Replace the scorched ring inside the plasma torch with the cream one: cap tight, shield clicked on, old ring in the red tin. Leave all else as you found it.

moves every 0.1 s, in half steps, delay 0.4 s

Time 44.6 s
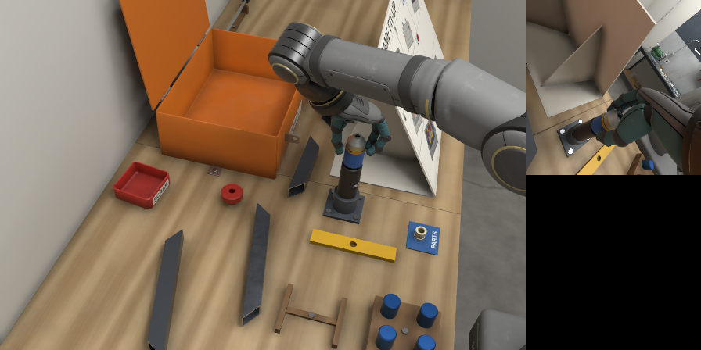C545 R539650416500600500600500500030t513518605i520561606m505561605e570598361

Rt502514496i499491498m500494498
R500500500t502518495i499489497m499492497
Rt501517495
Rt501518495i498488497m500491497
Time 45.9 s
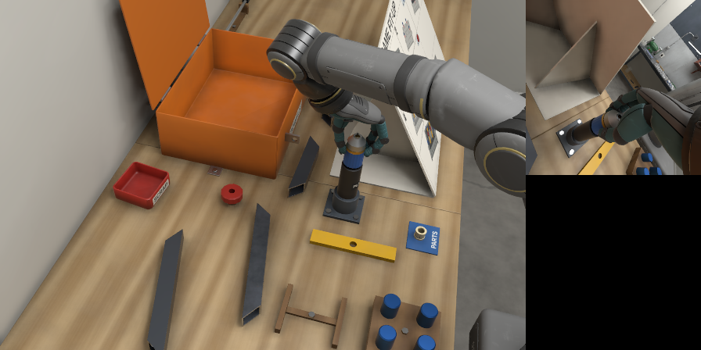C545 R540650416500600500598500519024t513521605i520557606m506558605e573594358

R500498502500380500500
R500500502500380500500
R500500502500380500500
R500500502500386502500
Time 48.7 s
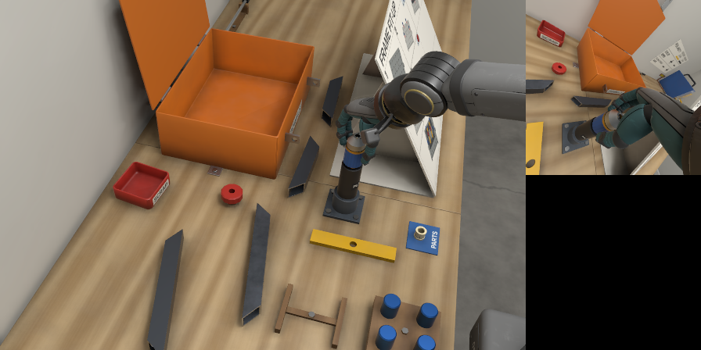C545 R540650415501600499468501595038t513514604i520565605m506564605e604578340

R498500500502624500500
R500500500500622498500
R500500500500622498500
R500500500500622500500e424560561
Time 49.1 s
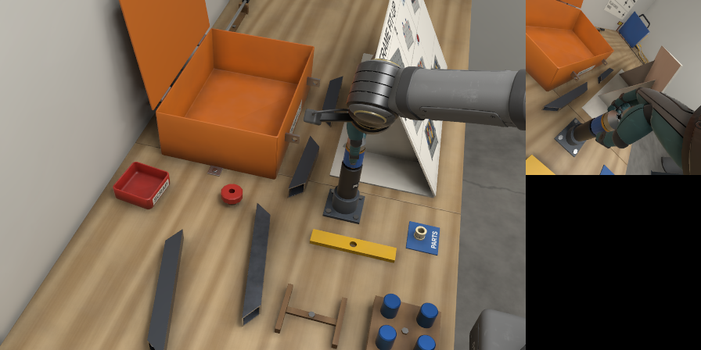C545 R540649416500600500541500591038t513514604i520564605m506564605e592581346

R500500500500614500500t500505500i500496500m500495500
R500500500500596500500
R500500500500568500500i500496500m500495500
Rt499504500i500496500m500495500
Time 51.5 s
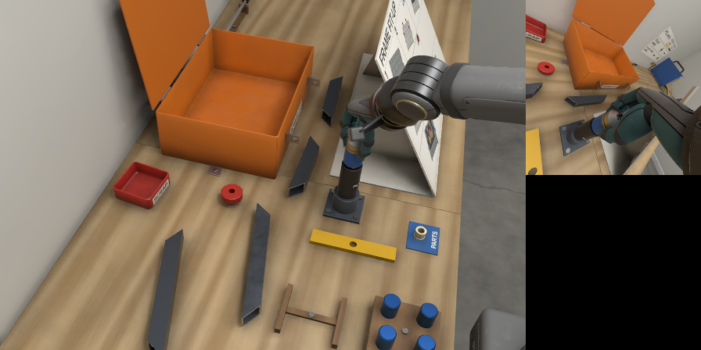C545 R540650416500600499454501589024t513521604i520558605m505558605e605578340

R496498502500410502500
R496498502500418502500
R496498502500438502500t500509498i500495499m500495499
Rt500501500i500499500m500499500
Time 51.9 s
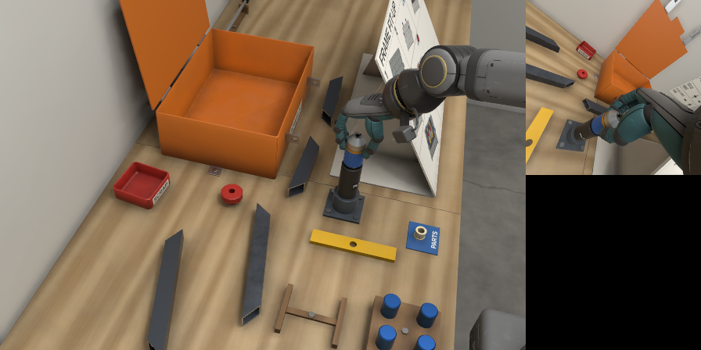C545 R540650416501600500415501552024t513521604i520558605m505557605e604578343

R498500500500490500500t499500500i500501500m500501500
Rt499499500i500502500m500502500
Rt499499500i500503500m500503500
R498500500t499498500i500503500m500503500
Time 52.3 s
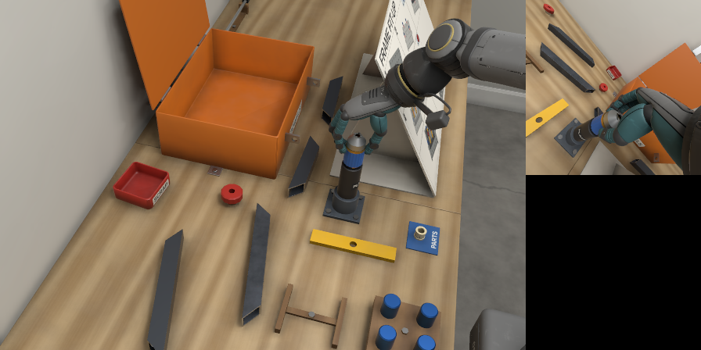C545 R540649416499600500401499514025t514520604i520558605m505557606e599580348

Rt499496500i500504500m500506500
Rt499496500
hold
Rt500499500
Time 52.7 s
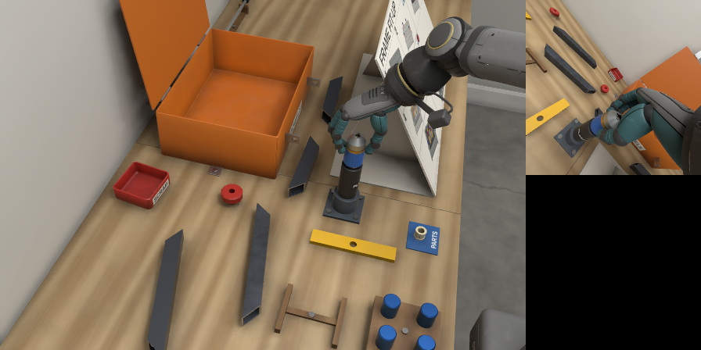C545 R540649416500600500401500514030t513518605i520561605m505560606e599580348

R500500500500510500500
R500500500500530500500
R500500500500554500500
R500500500500574498500
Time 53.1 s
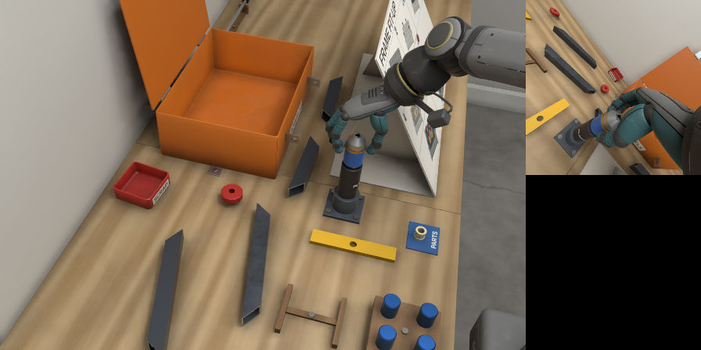C545 R540649416500600500401500514037t513514605i520564605m505565606e599580348

R500500500500584498500
R498498500500586500500
R498498500500586502500
R498498500502586502500
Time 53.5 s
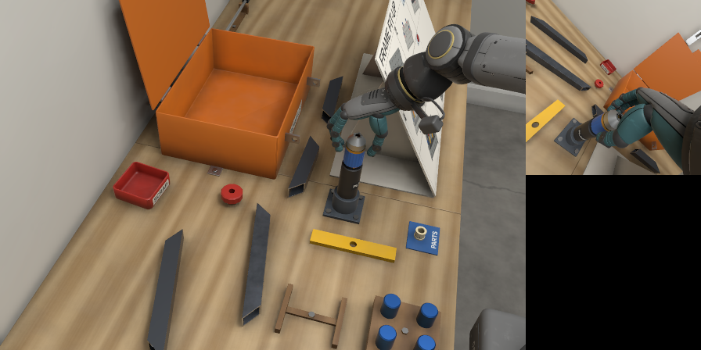C545 R540650416501600500409501542037t513514605i520564605m505565606e603579344

R498498500502592500500
R498498502502600500500
R498498504502608500500
R500498504502616500500
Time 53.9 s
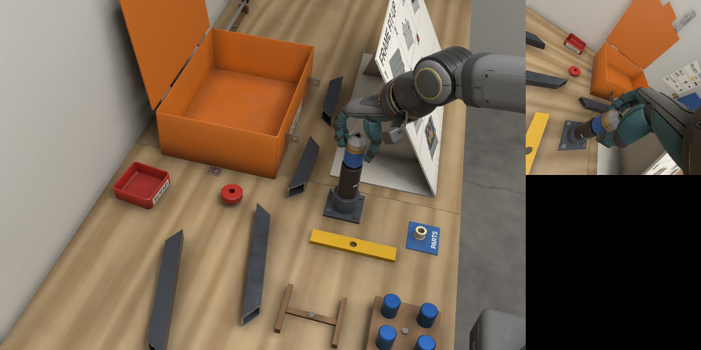C545 R540650416500600499444501583037t513514605i520564605m505565606e606578340

R500500502502620500500
R498500502502622500500
R498500500502622500500
R498500500500622500500
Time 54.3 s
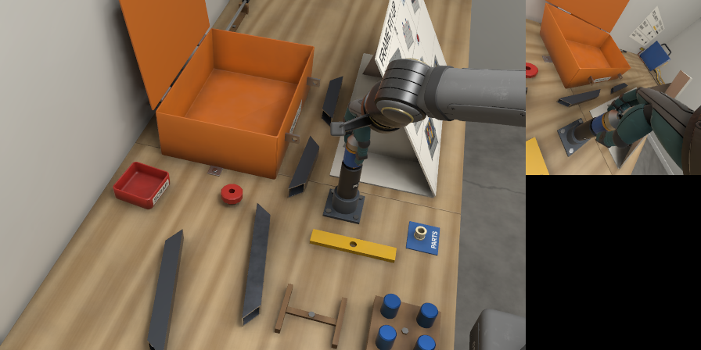C545 R540649416500600499507501600037t513514605i520564605m505565606e599579343

R500500500500622498500
R500500500500622498500
R500500500500612498500t500506500i500495500m500494500
R498500500500592500500
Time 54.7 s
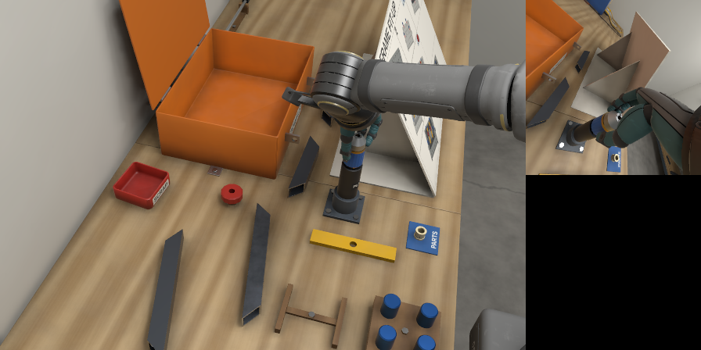C545 R540649416500600500575500566037t513514605i520564605m505565606e583585350

R500500500500562500500i500495500
R500500500500528500500t500505500i500494500m500494500e495516522
R500500500498504500500t500504500i500499500m500499500
R500498500500494500500t500503499i500498499m500498499
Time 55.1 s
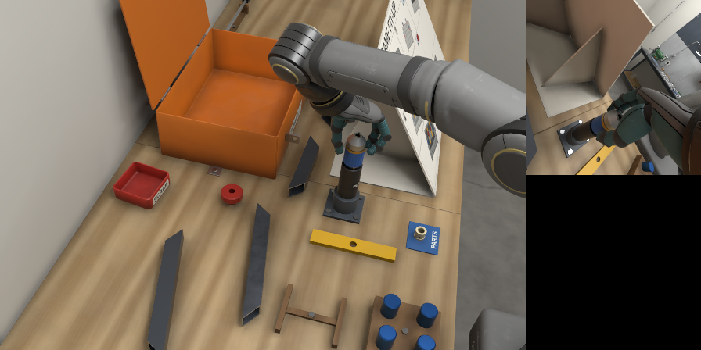C545 R539649416500600500600500501030t513518605i520561606m505561606e570596360

R500500500500482500500t501510497i499495498m500495497
R500500500500464500500t501516495i499491498m500492497
R500498500500436500500t501517495i499490498m500492497
R500498500500408500500m500492497
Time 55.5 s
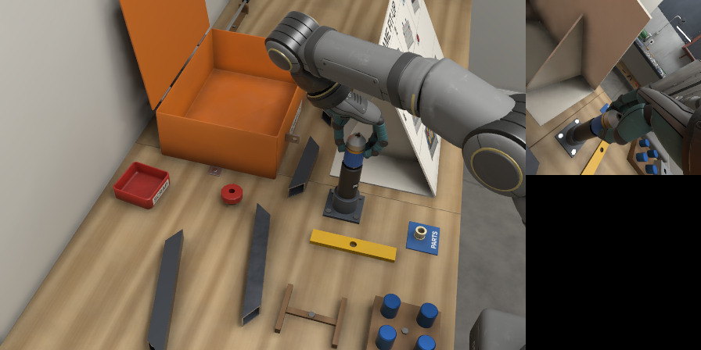C545 R540649416500600500599500490027t513520605i520559606m505559606e570598362

R502498500500390500500
R502498500500382500500
R500498502500380500500
R500498502500378500500
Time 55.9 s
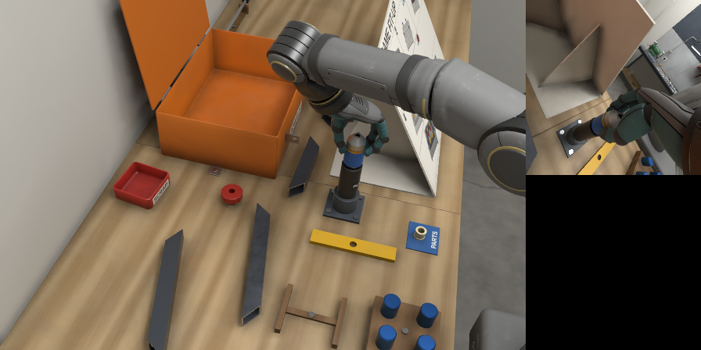C545 R540650416500600500597500525024t513521604i521558605m505558605e574592357

R500498502500378500500
R500498502500380500500
R500498502500384500500
R500498502498390500500
